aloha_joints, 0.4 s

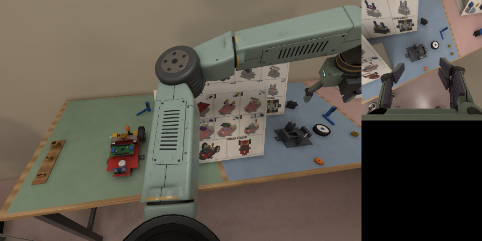R joints 4 110 71 96 90 86 -87, 561 -498 289, 28 -41 -87, -33 -89 32, 80. Torso joints 621. Base. Head -8 45. Camera 237 -12 573, 70 -10 -71, -14 -99 0
[0.072, 1.922, 1.246, 1.668, 1.572, 1.493, -1.525, 0.67, 0.621, 0.000, 0.000, 0.000, -0.139, 0.784]

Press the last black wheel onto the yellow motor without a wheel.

[0.350, 1.872, 1.371, 1.344, 1.691, 1.363, -1.088, 0.67, 0.621, 0.000, 0.000, 0.000, -0.139, 0.784]
